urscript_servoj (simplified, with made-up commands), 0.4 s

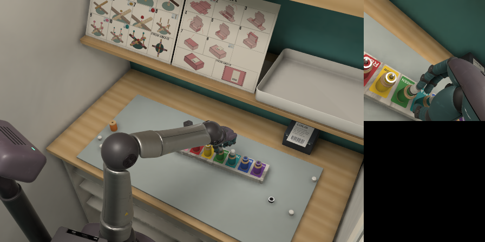R joints 19 15 -14 101 30 31 -41, 526 -215 121, 1 0 -100, 98 -21 1, 24, tips 15 27 124, 24 66 125, 7 67 125, -10 40 64, -21 39 59. Torso joints 588. Base. Camera -416 -421 1277, 65 24 -72, 31 -95 -4
servoj([0.3270, 0.2689, -0.2440, 1.7633, 0.5285, 0.5483, -0.7070])
rq_move(190)
set_thumb([0.015, 0.027, 0.124])
set_index([0.024, 0.066, 0.125])
set_middle([0.007, 0.067, 0.125])
set_ring([-0.010, 0.040, 0.064])
set_little([-0.021, 0.039, 0.059])
set_torso([0.588])
set_base([0.000, 0.000, 0.0000])

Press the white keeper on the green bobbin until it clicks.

servoj([0.3471, 0.2959, -0.2221, 1.7885, 0.5658, 0.5073, -0.7509])
rq_move(189)
set_index([0.024, 0.068, 0.126])
set_ring([-0.010, 0.040, 0.066])
set_base([0.000, 0.000, -0.0001])
